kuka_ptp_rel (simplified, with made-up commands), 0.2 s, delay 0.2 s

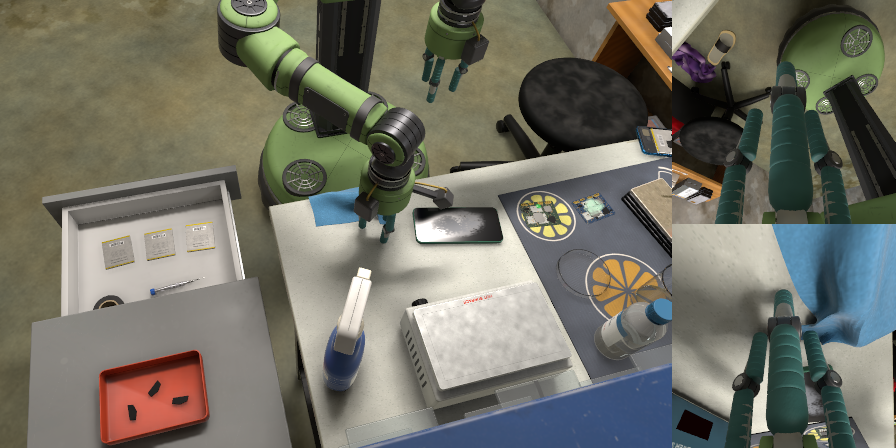R joints 91 24 -96 66 -87 83 -55, 588 -142 273, 2 1 -100, -99 -12 -2, 40. L joints 102 19 -85 105 103 -96 77, 399 10 393, 1 0 -100, -18 -98 0, 46. Torso joints 560. Camera 1010 -369 1051, -48 17 -86, 25 97 5

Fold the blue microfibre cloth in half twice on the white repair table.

R: PTP_REL {A1 0.39, A2 3.43, A3 -0.26, A4 7.53, A5 -0.79, A6 -0.20, A7 6.39}
L: PTP_REL {A1 0.02, A2 -0.04, A3 0.01, A4 0.01, A5 0.01, A6 -0.01, A7 0.05}
